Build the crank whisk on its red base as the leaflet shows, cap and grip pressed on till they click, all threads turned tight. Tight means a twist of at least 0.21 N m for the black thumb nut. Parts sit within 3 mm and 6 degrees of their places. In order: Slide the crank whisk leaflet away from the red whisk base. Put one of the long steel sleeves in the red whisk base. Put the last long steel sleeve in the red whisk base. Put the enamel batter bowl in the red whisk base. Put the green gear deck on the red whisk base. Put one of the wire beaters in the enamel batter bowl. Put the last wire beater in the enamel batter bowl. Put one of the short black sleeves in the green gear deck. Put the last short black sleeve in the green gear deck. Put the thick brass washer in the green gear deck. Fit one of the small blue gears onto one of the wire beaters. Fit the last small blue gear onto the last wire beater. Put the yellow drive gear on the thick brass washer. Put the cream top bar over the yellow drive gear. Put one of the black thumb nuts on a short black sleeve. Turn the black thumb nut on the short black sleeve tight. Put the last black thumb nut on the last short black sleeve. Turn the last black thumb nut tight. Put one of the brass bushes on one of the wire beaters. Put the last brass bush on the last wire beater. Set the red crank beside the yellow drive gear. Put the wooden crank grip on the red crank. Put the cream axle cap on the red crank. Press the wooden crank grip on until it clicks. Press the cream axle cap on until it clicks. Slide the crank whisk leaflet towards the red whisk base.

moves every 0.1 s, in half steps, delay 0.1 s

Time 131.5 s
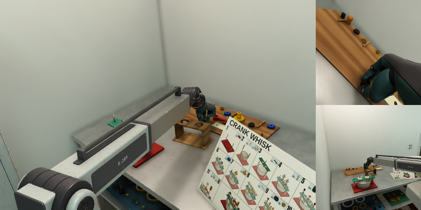C528 R531703581500600500560500580013t515531622i524557622m507562623r491531579l482532570e506649534

Rt501508498i499497499l502499496
Rt501508497i499495498m499496498r500499496l502499496
Rt501509497i499493498m499495498r500499496l502500496
Rt501510497r500499496l501499496
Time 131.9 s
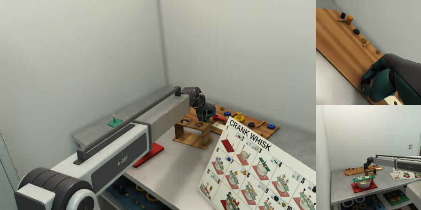C528 R531703580500600500560500580010t515534622i524558622m506561623r491530575l483531566e506649534

R501496498r500499496l501499496
R501478498r500499496l501499496
R501456498500502500500r500499496
R497434495500504500500r500499496l501500498
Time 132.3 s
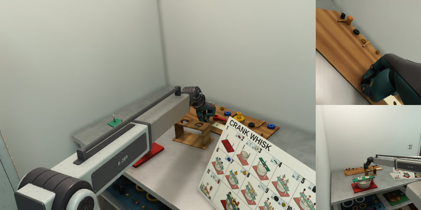C528 R531701581501600500560500580009t515535622i524558622m506560622r491529571l483530561e506647534

R490420490500506500500r500499496l500501498
R471420476500510500500
R454428462500512500500m500495498r500500496l500501499
R440438450500514500500
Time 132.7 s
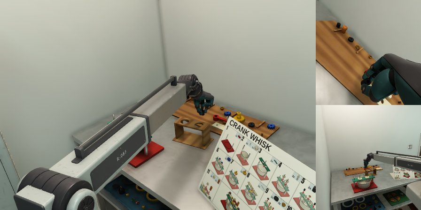C528 R528686578501600500564500577009t515535622i524558622m506560622r492528567l483531558e502634532

R431444446499516502500t502512496i498493498
R427450440499518502500t502513495i498492497m500494497r500501497
R426454439500518500500t502514494
R424458438500518500500t502514495
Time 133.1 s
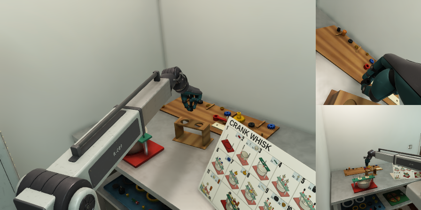C528 R514673567501600500573499569009t515535622i524557622m506559622r492528565l483531557e486623521

R421464438499516502500i498492498
R421468438499516502500
R420472437499516502500
R418478436499516502500
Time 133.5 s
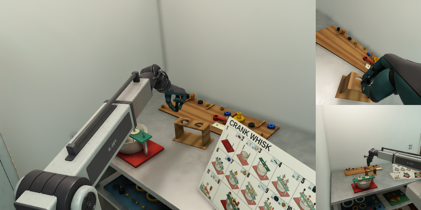C528 R497665554501600501581499559008t515535622i524558622m506559622r492529565l483531557e469616510

R418484436499518502500
R418490436499518502500
R420494437499516502500
R427498440497514500500
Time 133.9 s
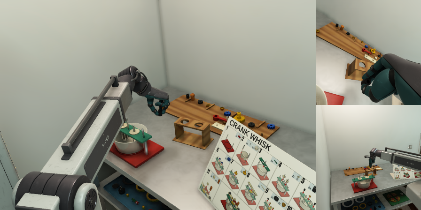C528 R479661540501600501588499548008t515535622i524557622m506559622r492529565l483531557e452613498

R440502450497512500500
R458502466499510502500
R475502480
R489500491499502502500t503512496i498494498m500495498
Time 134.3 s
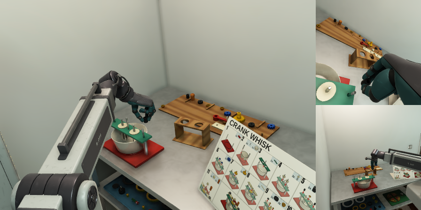C528 R466661529501600500592499540008t515535622i524557622m506559622r492529565l483531557e439613489

Rt502510497m500496499l501500500
R503500500
Ri499495499m500497499
Rl500500501
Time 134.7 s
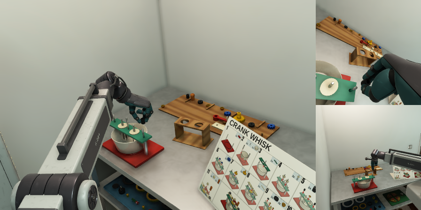C528 R464661528501600500592499539009t515534622i523557622m506559622r492529564l483531556e438613489

hold
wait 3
R503504500
R502508501
R500510500
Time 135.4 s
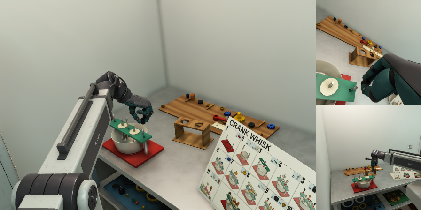C528 R464661528501600500592500539009t515534622i523557622m506559622r492529564l483531556e438614489

R500510500
R499510502
R500510503
R500510503
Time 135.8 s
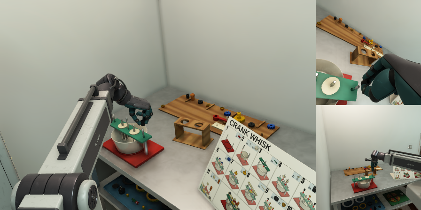C528 R463664528501600500592500539009t515534622i523557622m506559622r492529564l483531556e437615489

R499512502
R499510502
R500510500
R501510498
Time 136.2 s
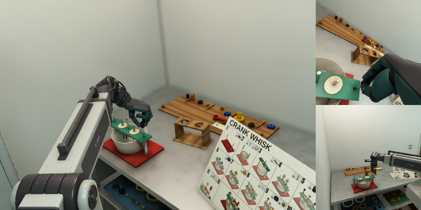C528 R463666529501600500592500539009t515534622i523557622m506559622r492529564l483531556e437617489

R503510500
R503508500
R503508500
R503500500t502512495i499494498m500496498
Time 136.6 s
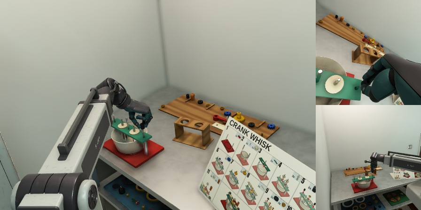C528 R463668529501600500592499539009t515534622i523557622m506559622r492529564l483531556e437619489

Ri499493498m500495498
hold
hold
hold
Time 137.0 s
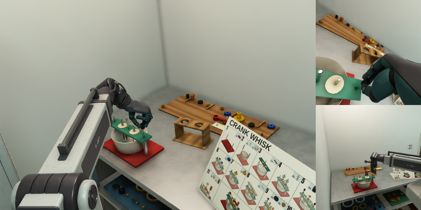C528 R463668529501600500592500539009t515535621i524558622m506560622r492529564l483531556e437619490

hold
Rt502509497i499494498m500496498
R501498498
hold
R503498497
